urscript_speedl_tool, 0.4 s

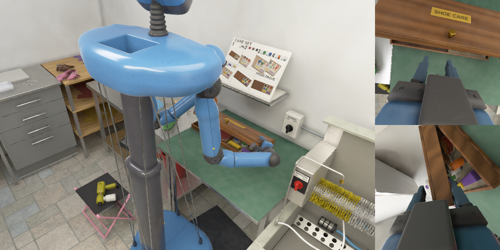R 417 963 1249, -6 28 96, -32 91 -28, 65. L 152 865 1394, 32 90 29, 66 0 -75, 44. Base. Camera 1949, 0 56 83, 100 0 0

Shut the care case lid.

speedl(in_tool([0.000, 0.000, 0.000, 0.00, 0.00, 0.00]), a=5) # right
rq_move(80) # right
speedl(in_tool([0.040, 0.019, 0.030, 0.00, -0.03, 0.00]), a=5) # left
rq_move(135) # left
set_base([0.000, 0.000, 0.000])
